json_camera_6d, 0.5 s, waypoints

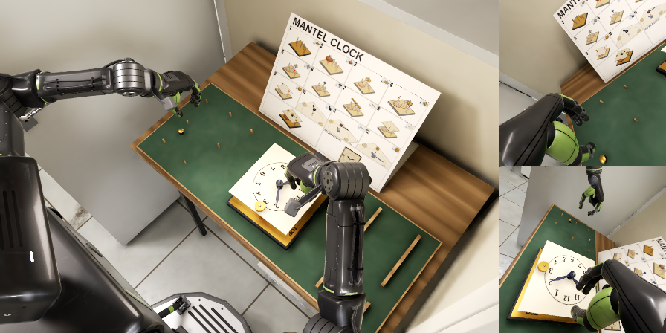R 118 53 944, 8 49 87, -52 -72 46, 26, tips 15 26 124, 23 67 125, 6 68 125, -10 40 66, -22 39 59. L -167 -158 1113, 8 49 87, -67 67 -31, 35, tips 15 -22 124, 24 -72 125, 6 -72 125, -10 -40 66, -21 -39 60. Base. Camera 1007, -8 -49 -87
{"right": {"position": [0.118, 0.053, 0.944], "rotation": [-0.853, 0.484, -0.195, -0.515, -0.723, 0.460], "gripper": 0.026, "thumb": [0.015, 0.026, 0.124], "index": [0.023, 0.067, 0.125], "middle": [0.006, 0.068, 0.125], "ring": [-0.010, 0.040, 0.066], "little": [-0.022, 0.039, 0.059]}, "left": {"position": [-0.167, -0.158, 1.113], "rotation": [0.736, 0.558, -0.383, -0.672, 0.671, -0.315], "gripper": 0.035, "thumb": [0.015, -0.022, 0.124], "index": [0.024, -0.072, 0.125], "middle": [0.006, -0.072, 0.125], "ring": [-0.010, -0.040, 0.066], "little": [-0.021, -0.039, 0.060]}, "base": [0.000, 0.000, 0.000]}

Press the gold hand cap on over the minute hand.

{"right": {"position": [0.133, 0.056, 0.936], "rotation": [-0.997, 0.041, 0.070, -0.001, -0.869, 0.494], "gripper": 0.026, "thumb": [0.015, 0.026, 0.124], "index": [0.023, 0.066, 0.125], "middle": [0.006, 0.067, 0.125], "ring": [-0.010, 0.040, 0.066], "little": [-0.021, 0.039, 0.059]}, "left": {"position": [-0.167, -0.158, 1.113], "rotation": [0.736, 0.558, -0.382, -0.672, 0.671, -0.315], "gripper": 0.035, "thumb": [0.015, -0.022, 0.124], "index": [0.024, -0.072, 0.125], "middle": [0.006, -0.072, 0.125], "ring": [-0.010, -0.040, 0.066], "little": [-0.021, -0.039, 0.060]}, "base": [0.000, 0.000, 0.000]}
